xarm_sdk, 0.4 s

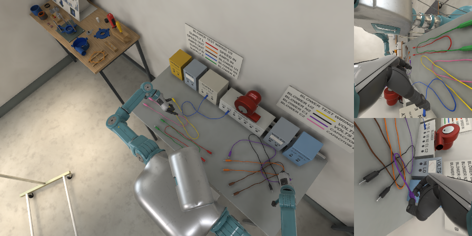R 486 -363 82, 48 -37 -79, 60 80 -1, 2, tips 16 35 107, 18 58 108, 7 45 62. L 380 424 145, 58 -27 -77, 42 91 0, 72, tips 15 12 123, 15 -105 124, 6 -44 74. Base. Camera 26 -121 1358, 23 35 -91, 68 -72 -11
right.set_servo_cartesian([486.3, -363.2, 82.3, -179.5, 37.6, 143.2])
right.set_gripper_position(20)
right.move_thumb(15.7, 34.6, 106.5)
right.move_index(18.4, 58.3, 108.4)
right.move_middle(6.7, 45.5, 62.2)
left.set_servo_cartesian([380.4, 423.5, 144.5, -179.8, 40.0, 155.0])
left.set_gripper_position(637)
left.move_thumb(15.2, 12.2, 123.0)
left.move_index(15.5, -105.4, 123.8)
left.move_middle(6.1, -44.0, 74.1)
base.move(0.0, 0.0, 0.0)

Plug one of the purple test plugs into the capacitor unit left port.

right.set_servo_cartesian([520.7, -314.7, 74.2, -179.7, 36.3, 166.7])
right.set_gripper_position(0)
right.move_thumb(19.3, 51.8, 96.2)
right.move_index(21.9, 42.0, 97.5)
right.move_middle(6.7, 45.5, 62.1)
left.set_servo_cartesian([380.4, 423.6, 144.5, -179.8, 40.0, 155.0])
left.set_gripper_position(636)
left.move_thumb(15.2, 12.0, 123.1)
left.move_index(15.9, -105.7, 124.2)
left.move_middle(6.1, -43.9, 74.0)
base.move(0.0, 0.2, 0.0)
